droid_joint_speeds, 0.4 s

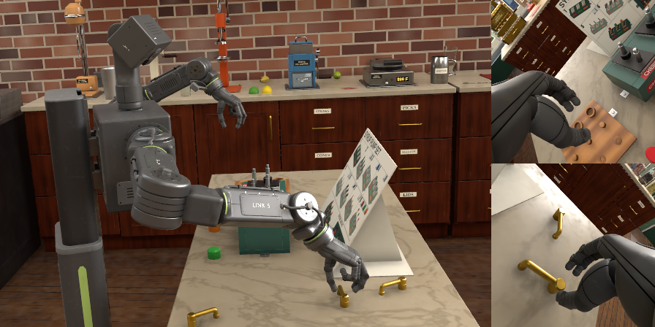R joints 89 101 -106 117 55 -46 47, 411 -476 846, 0 0 -100, 96 -28 0, 30, tips 13 18 104, 20 60 105, 5 60 105, -8 34 56, -18 33 50. L joints 147 95 -120 125 101 -78 3, 391 332 1052, 1 0 -100, -85 52 0, 33, tips 12 -17 105, 20 -62 105, 5 -62 105, -8 -34 55, -18 -33 50. Torso joints 649. Base. Camera -111 -1643 1448, 26 93 -25, 96 -28 -5

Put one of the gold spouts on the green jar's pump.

[-0.06, -0.04, -0.07, -0.04, -0.12, 0.11, 0.11, 0.62, 0.000, 0.000, 0.000, 0.000, 0.000, 0.000, 0.000, 0.000, 0.000, 0.000, 0.000, 0.000, 0.000, 0.000, 0.000, 0.00, 0.00, 0.00, 0.00, 0.00, 0.00, 0.00, 0.60, 0.000, 0.000, 0.000, 0.000, 0.000, 0.000, 0.000, 0.000, 0.000, 0.000, 0.000, 0.000, 0.000, 0.000, 0.000, 0.000, 0.000, 0.000, 0.000]
